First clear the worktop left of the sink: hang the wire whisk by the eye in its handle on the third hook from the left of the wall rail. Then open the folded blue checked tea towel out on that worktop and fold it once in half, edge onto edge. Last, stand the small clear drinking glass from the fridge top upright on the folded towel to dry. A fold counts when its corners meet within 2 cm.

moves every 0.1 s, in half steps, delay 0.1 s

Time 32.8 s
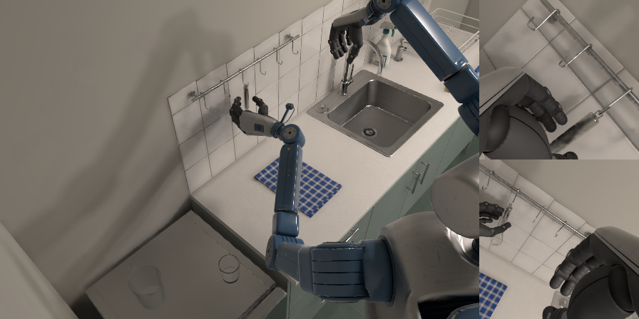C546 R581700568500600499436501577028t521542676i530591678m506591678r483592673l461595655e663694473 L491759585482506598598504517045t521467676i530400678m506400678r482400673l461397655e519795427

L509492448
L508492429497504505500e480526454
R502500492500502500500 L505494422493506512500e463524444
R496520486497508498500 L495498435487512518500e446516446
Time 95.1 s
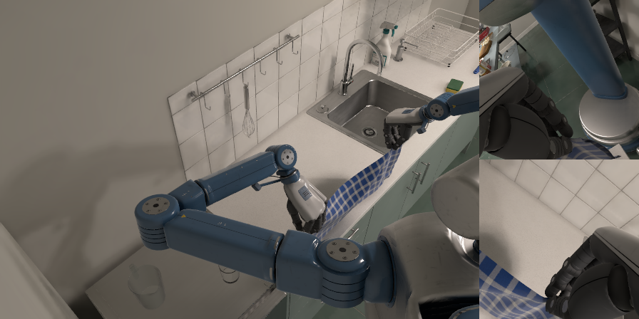C546 R636791546499600499433500574000t521556677i531574679m506571678r483569673l461573655e710660457 L534791448500600499431501573000t520444677i531426679m505429678r482430672l461427655e435715406

hold
hold
hold
hold
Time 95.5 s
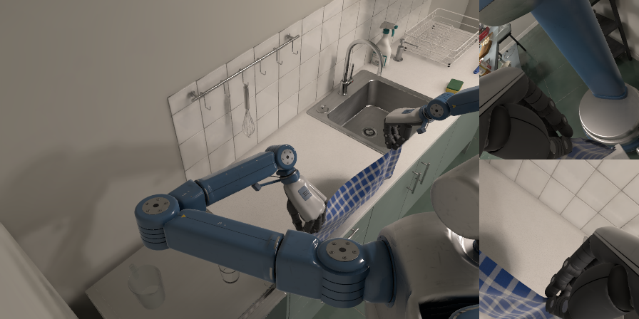C546 R636791546499600499433500574000t521556677i531574679m506571678r483570673l461573655e710660457 L534791448500600499431501573000t520444677i531426679m505429678r482430672l461427655e435715406

hold
hold
hold
hold
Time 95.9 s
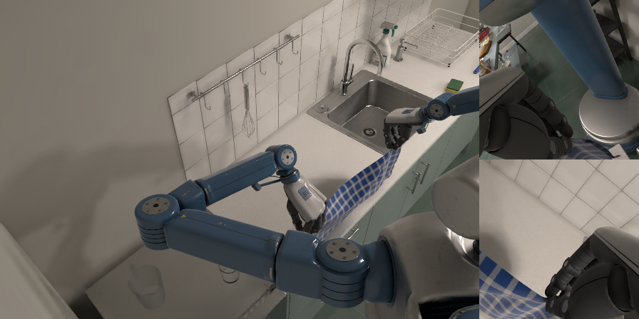C546 R636791546499600499433500574000t521556677i531574679m506571678r483570673l461573655e710660457 L534791448500600499431501573000t520444677i531426679m505429678r482430672l461427655e435715406

hold
hold
hold
hold
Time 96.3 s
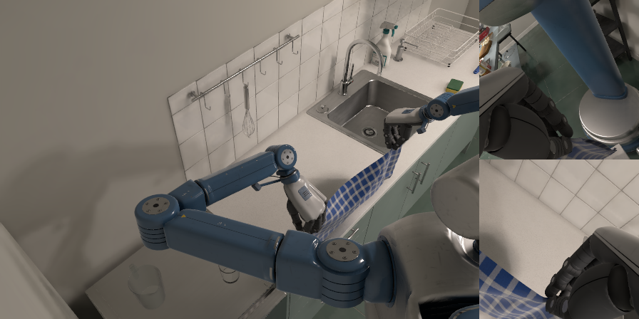C546 R636791546499600499433500574000t521556677i531574679m506571678r483569673l461573655e710660457 L534791448500600499431501573000t520444677i531426679m505429678r482430672l461427655e435715406

hold
hold
hold
hold
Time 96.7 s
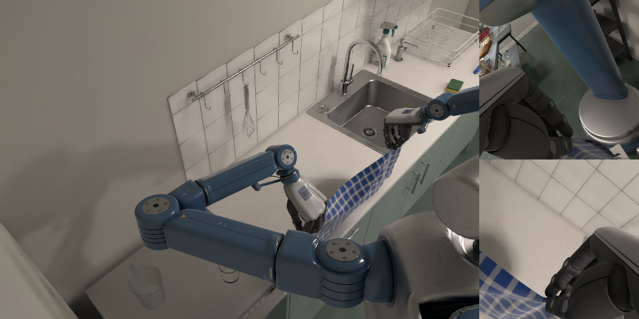C546 R636791546499600499433500574000t521556677i531574679m506571678r483569673l461573655e710660457 L534791448500600499431501573000t520444677i531426679m505429678r482430672l461427655e435715406

hold
hold
hold
hold
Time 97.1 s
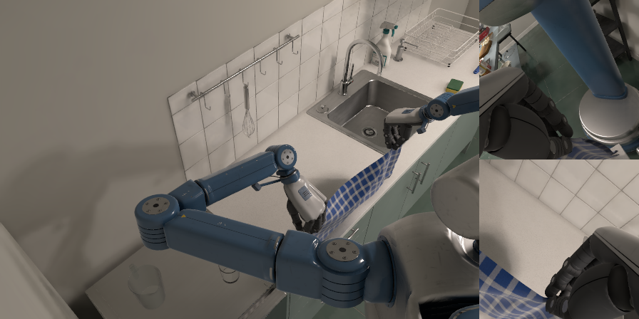C546 R636791546499600499433500574000t521556677i531574679m506571678r483569673l461573655e710660457 L534791448500600499431501573000t520444677i531426679m505429678r482430672l461427655e435715406

hold
hold
hold
hold
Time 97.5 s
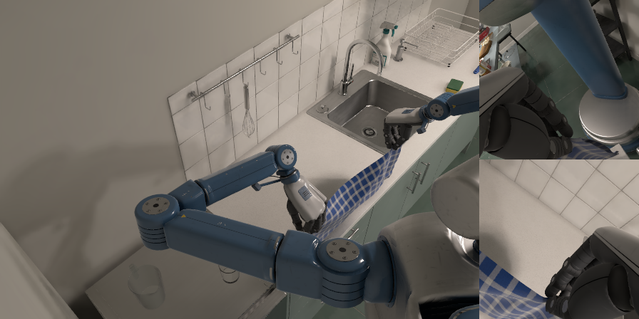C546 R636791546499600499433500574000t521556677i531574679m506571678r483569673l461573655e710660457 L534791448500600499431501573000t520444677i531426679m505429678r482430672l461427655e435715406

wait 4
R490514510503500502500 L488514514503498502500
R474532526507502504500 L472532530508498507500
R459544539509502508500 L460542542509498508500
R452544548511502509500 L455542550511500509500
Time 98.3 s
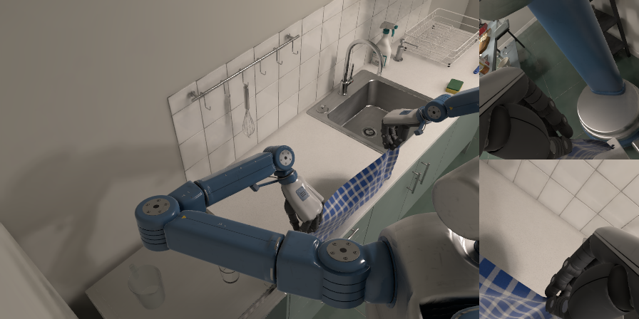C546 R631797552497600503433495574000t521556677i531574679m506571678r483569673l461573655e706667461 L529797454497600503431495572000t520444677i531426679m505429678r482430672l461427655e435716406

R451542550515504511500 L450538555514500512500
R448536551516502512500 L450534552515500513500
R449536549518502513500 L451536550515500513500
R450542547517502514500 L452540548517500514500
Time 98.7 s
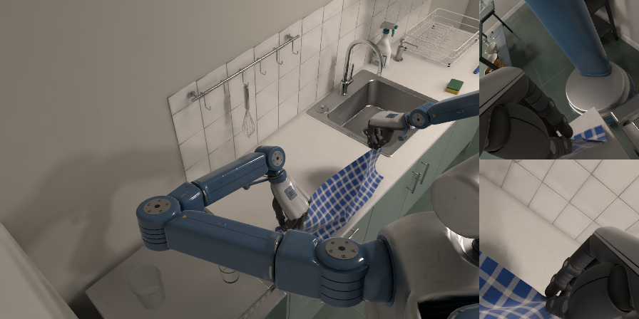C546 R619806564489599512435484574000t521556677i531574679m506571678r483569673l461573655e698680467 L517807467488599512432483571000t520444677i531426679m505429678r482430672l461427655e435717407

R453548547517500514500e496624516 L454544548516500516500
R455554546517500514500e502644508 L457550547514500515500e507508516
R462556543517502514500e502650501 L463554541515502513500e511512518
R466556536517502514500 L466554536515502513500e511512518
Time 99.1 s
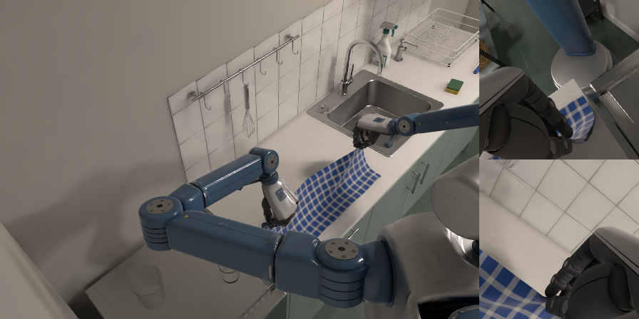C546 R609816574481596521436472572000t521556677i531574679m506571678r483569673l461573655e697706470 L507816477479596521433471569000t520444677i531426679m505429678r482430672l461427655e437719409

R469552531515502513500 L469552531514500512500e510516515
R473550526515502511500 L473546528513500510500
R475548527515502511500 L473546526511500509500
R473550528512502511500 L473548528509500508500
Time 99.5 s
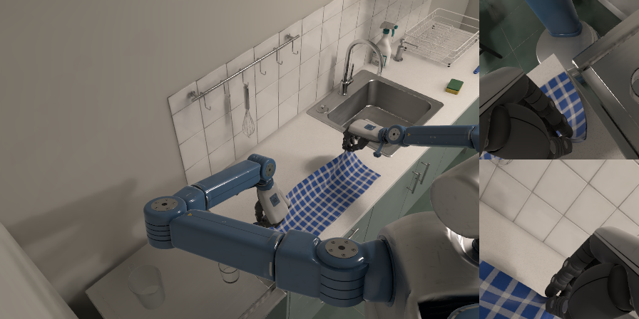C546 R601827582475592530439461569000t521556677i531574679m506571678r483569673l461573655e694734466 L500828485472591529436459566000t520444677i531426679m505429678r482430672l461427655e438723411

R474554529509502508500e421650457 L472552530508502507500
R478554527508502507500e398616465 L472548530507502504500
R477548524e377588469 L473546526
R481538517505502503500e374556479 L479536520503500502500
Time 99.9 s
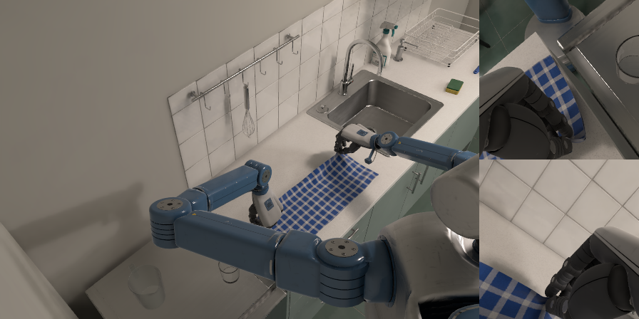C546 R595839590470589534441455567000t521556677i531574679m506571678r483569673l461573655e676757459 L493840492468589533438454564000t520444677i531426679m505429678r482430672l461427655e441727414

R486528508 L487524515
R491518504 L490518510
R494512494 L495512504
hold
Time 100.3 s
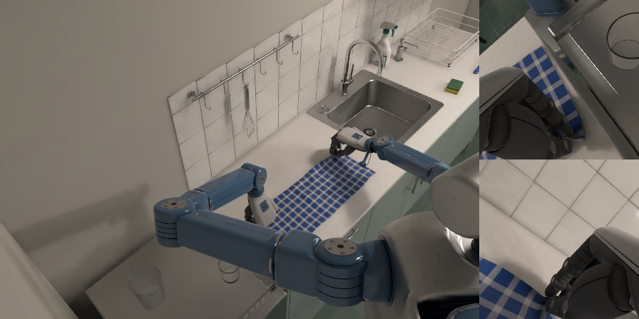C546 R592846594469588535441453566000t521556677i531574679m506571678r483569673l461573655e654758458 L489846496468588534439453564000t520444677i531426679m505429678r482430672l461427655e442729416

R502492488
hold
R507490488500502500500
hold
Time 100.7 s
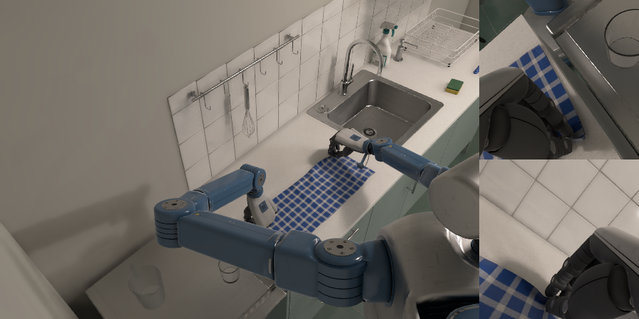C546 R591846594469588535442453566000t521556677i531574679m506571678r483569673l461573655e654758458 L489846496468588534439453564000t520444677i531426679m505429678r482430672l461427655e442729416

R502490488 L501498498
hold
Rt502517495i498491497m500495498r500501500l499501500 Lt502484495i499508497m501503498r500498501l500498500
Rt501507497i499500499m500504499r499509501l499508500 Lt501503499i500490501m500486501r498482504l496484504
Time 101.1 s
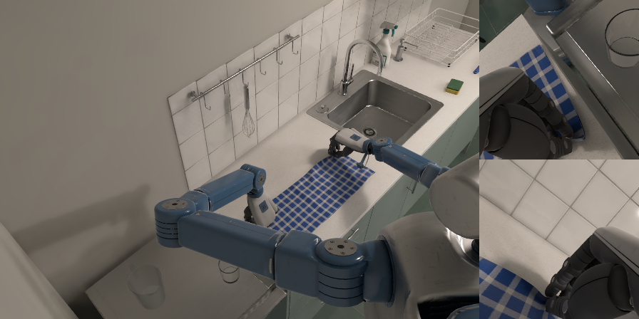C546 R591846594470589535442453567000t521556677i531574679m506571678r483570673l461573655e654758458 L489846496468588534439453564000t520444677i531426679m505428678r482430672l461427655e442729416

R504488484t501491499i499512500m500514500r499518501l499514501 L504494498t501532501i500463502m500467502r498457503l496461503
R503486486t501483500i499513499m500521500r500522500l501517500 L503492499t501549500i499455500m500452500r499455501l498454500
R507486488t501480500i500520499m500519500l501517499 L503490499t500544500i499466499m500464499r502470498l503464496
R503482490t500489500i500513500r501510499l500512499 L502492497i499470497m501480498r502487498l503481496
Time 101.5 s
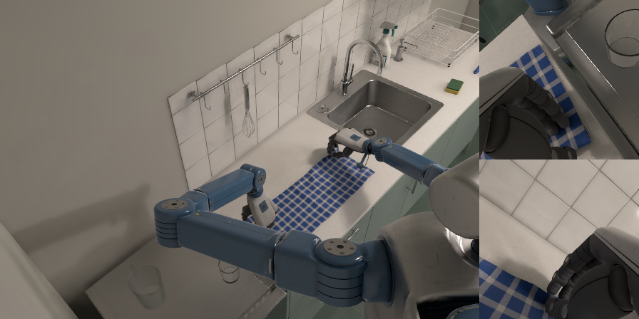C546 R591845594470589535442453567026t522542677i529587678m506591678r482591673l461591655e658760458 L489844497468588534439453563076t521486678i530390679m505386678r481383675l458379657e442728416

R503480490i500507500 L501492494i499475497m500483499r501490498l503491497
R503468490r500502500l500503500 L500476496i500477497m500485499
R505456491 L501458494i500483498m500488499
R508444491e550470517 L499440490498498499500i500495499m501500500
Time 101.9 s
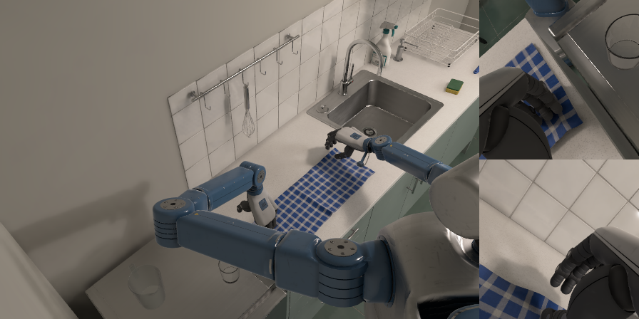C546 R591842593470589535442454567035t522538676i530594678m506595678r483596673l461598655e668759459 L489841496468588534439453564105t521494677i529366676m506369677r482374673l460371654e441726414

R510438487 L495434481498494496500i500507502m500505501
R514436483 L485446466495488493500i500510502m500506501
R516438477 L475462451491484488500i501509502e479478465
R522440473 L468480443489480482500e476480454
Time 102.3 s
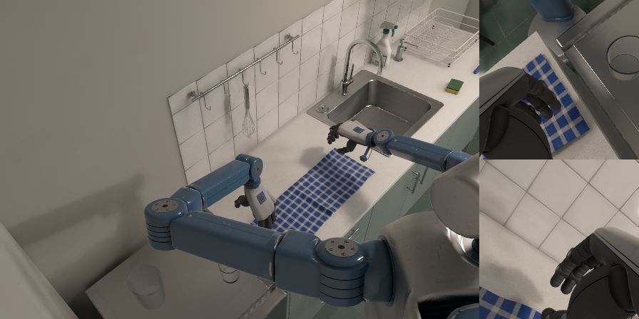C546 R593831591470588536442453567035t522538676i530594678m506595678r482596673l461598655e685747463 L487829491470591530433458561100t521494677i529371678m506373678r482373673l461371654e435721406

R528442467 L467494437489478482500i500502500e478486453
R533448461 L465502432488478481500
R539452460 L467500433488478481500
R540454458 L466500435488478481500
